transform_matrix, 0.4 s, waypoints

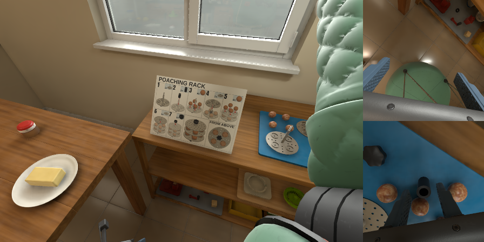R 211 -857 863, -1 0 -100, 0 100 0, 44. L 333 94 692, 27 -25 -93, -26 -95 18, 110. Base. Camera 132 -39 1438, 68 -29 -68, -39 -92 0
right matrix: -1.000 0.000 -0.005 0.211 0.000 1.000 0.002 -0.857 0.005 0.002 -1.000 0.863; gripper: 0.044
left matrix: 0.926 -0.258 0.275 0.333 -0.190 -0.949 -0.251 0.094 0.326 0.180 -0.928 0.692; gripper: 0.110
base: 0.000 0.000 0.000

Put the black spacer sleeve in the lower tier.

right matrix: -1.000 0.000 -0.001 0.210 0.000 1.000 0.000 -0.856 0.001 0.000 -1.000 0.857; gripper: 0.043
left matrix: 0.926 -0.258 0.276 0.332 -0.190 -0.949 -0.252 0.095 0.327 0.181 -0.928 0.692
